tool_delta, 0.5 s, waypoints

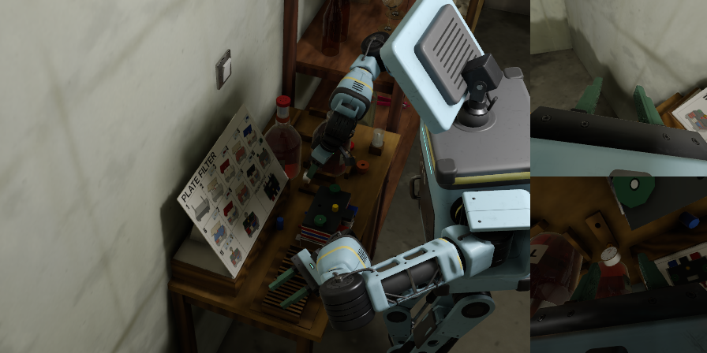R 158 1409 1446, -27 95 13, -55 -4 -83, 60. L 36 1354 936, -82 38 -43, -47 0 88, 50. Base. Camera 1544, 0 71 71, 100 0 0

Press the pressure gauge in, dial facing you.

R476478534496487477500 L500500500 B500500500
